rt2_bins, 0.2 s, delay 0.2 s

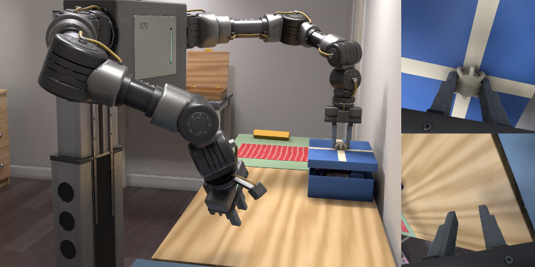R 513 -275 120, 0 64 -77, 0 -77 -64, 30. L 564 412 143, 0 -1 -100, 96 27 0, 31. Base. Camera 957 -1305 523, -45 87 -20, 89 47 1

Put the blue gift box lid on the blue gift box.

0 128 128 128 128 128 128 185 128 129 128 128 128 128 255 128 128 128
